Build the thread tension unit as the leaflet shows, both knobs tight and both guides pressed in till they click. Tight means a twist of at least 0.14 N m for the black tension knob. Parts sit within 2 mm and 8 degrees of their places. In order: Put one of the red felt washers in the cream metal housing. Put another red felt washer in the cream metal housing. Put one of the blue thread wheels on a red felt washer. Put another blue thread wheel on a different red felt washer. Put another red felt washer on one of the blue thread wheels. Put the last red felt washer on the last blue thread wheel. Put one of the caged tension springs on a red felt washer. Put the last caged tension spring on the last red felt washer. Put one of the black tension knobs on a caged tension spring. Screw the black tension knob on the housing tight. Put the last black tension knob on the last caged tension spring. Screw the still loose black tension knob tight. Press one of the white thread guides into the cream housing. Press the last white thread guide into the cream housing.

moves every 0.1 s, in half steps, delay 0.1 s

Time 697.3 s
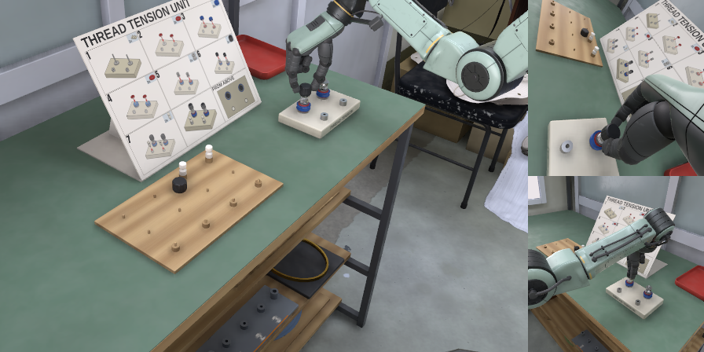C536 R533659555500600500404500472014t519534649i521579651m508554584r487551575e614620504

Rt486503500i514497500
Rt483508500i516493500
Rt488510500i511491500
Rt497510499i503491499
Rt505510499i496490498
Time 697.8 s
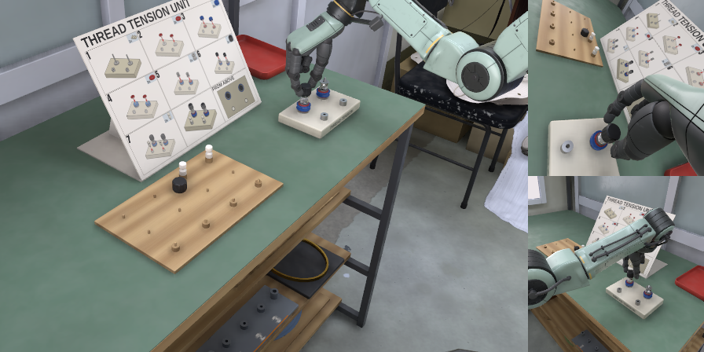C536 R533659555500600500404500472008t502537650i538575651m508554584r487551575e614620504

Rt508510499i494490498
Rt508505500i495493498
Rt508504500i495494498
Rt509503500i494495498
Rt511503499i494495497
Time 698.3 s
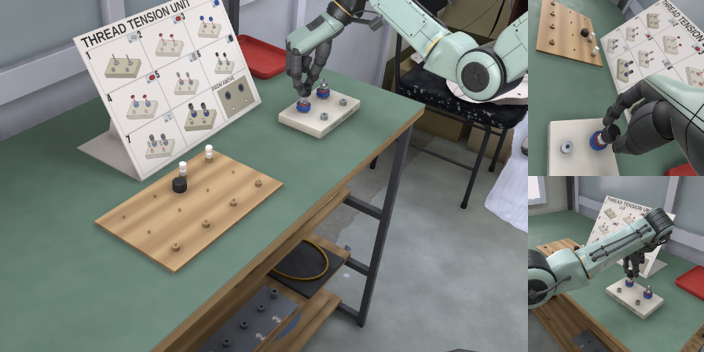C536 R532659555500600500404500472001t504543649i536571651m508554584r487551575e614620504

Rt511504499i493495498
Rt512505498i493494497
Rt512506498i493493498
Rt511507498i494493498
Rt509508498i496492498
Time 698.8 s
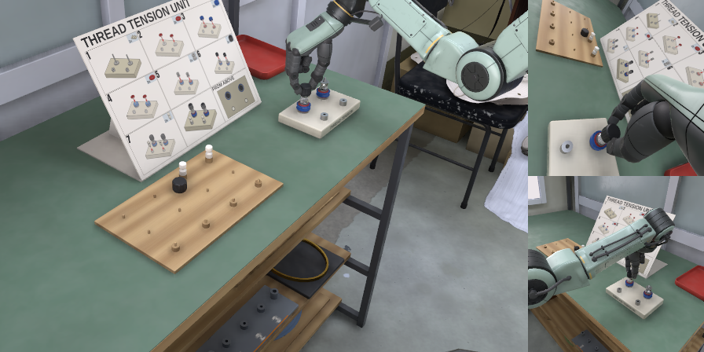C536 R532659555500600500404500472009t514537649i526576651m508554584r487551575e614620504

Rt504499500i497501500
Rt502496500i498504500
Rt501496500i500505500
Rt496497499i505503499
Rt488501500i511499500
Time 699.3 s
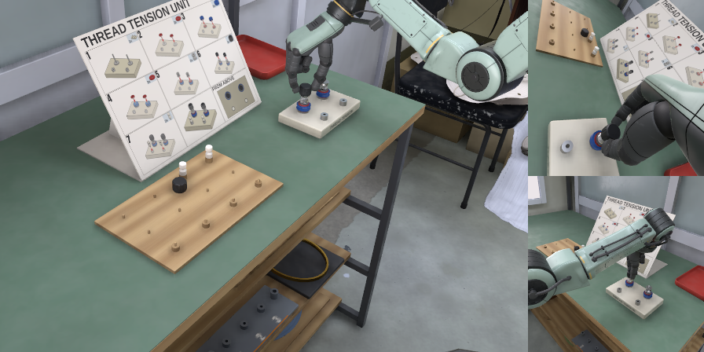C536 R533659555500600500404500472016t520533649i521580651m508554584r487551575e614620504

Rt483506500i515494500
Rt485509500i514492500
Rt493510499i507491499
Rt502510499i499491498
Rt507510499i494490498
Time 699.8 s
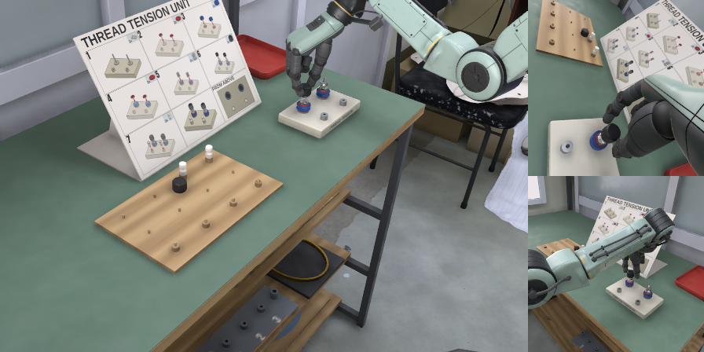C536 R533659555500600500404500472006t501539649i539574650m508554584r487551575e614620504

Rt509506501
Ri495494499
Rt509504500
Rt510504499i494495498
Rt511504498i493495497
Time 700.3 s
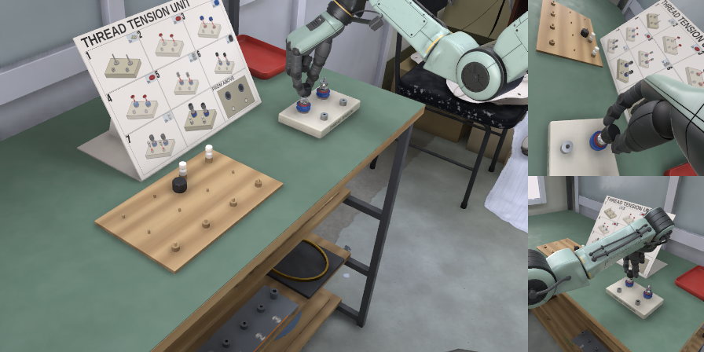C536 R533658555500600500404500472002t505542650i535572651m508554584r487551575e614620504

Rt511504498i492495497
Rt512506498i493494497
Rt511507498i493493498
Rt510508498i495492498
Rt505499500i496500500
